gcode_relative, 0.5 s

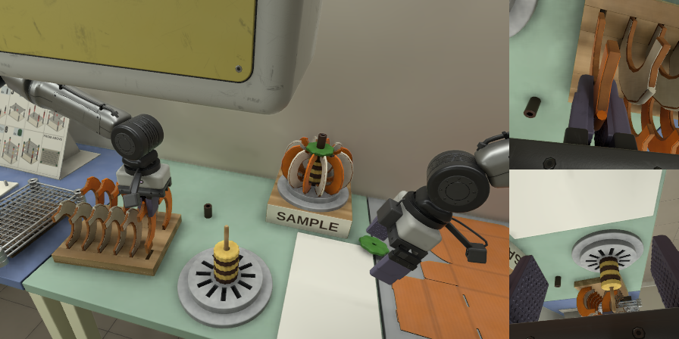R 181 -312 195, 0 34 -94, -100 0 0, 94. L 211 167 146, 0 0 -100, -17 98 0, 6. Base. Camera -245 -170 577, 84 19 -52, 25 -97 6

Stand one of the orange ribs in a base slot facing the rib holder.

T2 G91 G1 X-25.0 Y-56.2 Z9.7 A0.0 B-0.1 C46.0 S0.0
